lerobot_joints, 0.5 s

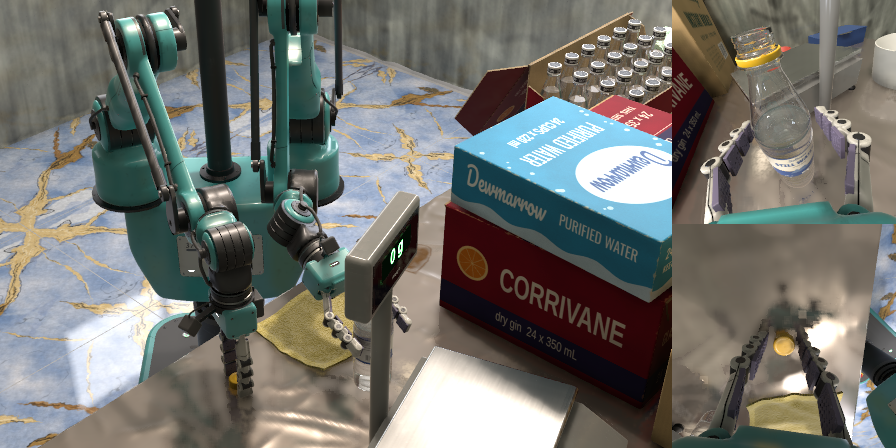R joints -23 44 123 0 90 -92, 601 64 19, 0 0 -100, -91 -42 0, 48. L joints -3 31 161 -60 43 67, 616 295 108, 77 54 -34, 58 -82 0, 88. Torso joints 24. Camera 1856 182 1137, -83 3 -55, 4 100 0
{"right_j1.pos": -23.0, "right_j2.pos": 43.7, "right_j3.pos": 123.3, "right_j4.pos": -0.1, "right_j5.pos": 89.8, "right_j6.pos": -91.6, "right_grip.pos": 41, "left_j1.pos": -3.3, "left_j2.pos": 30.5, "left_j3.pos": 160.5, "left_j4.pos": -60.0, "left_j5.pos": 42.6, "left_j6.pos": 66.8, "left_grip.pos": 76, "t1.pos": 23.8}

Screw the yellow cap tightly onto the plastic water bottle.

{"right_j1.pos": -23.0, "right_j2.pos": 44.0, "right_j3.pos": 123.6, "right_j4.pos": -0.1, "right_j5.pos": 89.9, "right_j6.pos": -91.6, "right_grip.pos": 33, "left_j1.pos": -3.1, "left_j2.pos": 30.5, "left_j3.pos": 160.2, "left_j4.pos": -59.8, "left_j5.pos": 42.5, "left_j6.pos": 66.5, "left_grip.pos": 47, "t1.pos": 23.6}
